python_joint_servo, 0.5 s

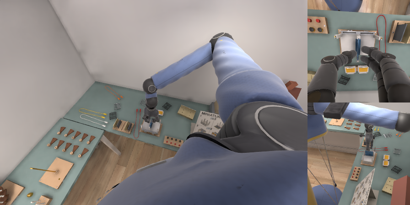R joints 82 48 -116 128 -65 -25 121, 506 -230 141, 3 3 -100, 72 69 4, 10, tips 0 -17 177, 15 16 178, -15 16 178. Torso joints 929. Base. Camera 122 -44 937, 53 -29 -79, -49 -87 0
arm.servo_j([1.426, 0.845, -2.018, 2.229, -1.136, -0.438, 2.116])
arm.gripper.move(0.010)
arm.move_thumb(0.000, -0.017, 0.177)
arm.move_index(0.015, 0.016, 0.178)
arm.move_middle(-0.015, 0.016, 0.178)
torso.move(0.929)
base.move(0.000, 0.000, 0.000)

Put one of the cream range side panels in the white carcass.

arm.servo_j([1.434, 0.833, -2.011, 2.230, -1.149, -0.426, 2.134])
arm.move_thumb(0.000, -0.017, 0.176)
arm.move_index(0.015, 0.015, 0.178)
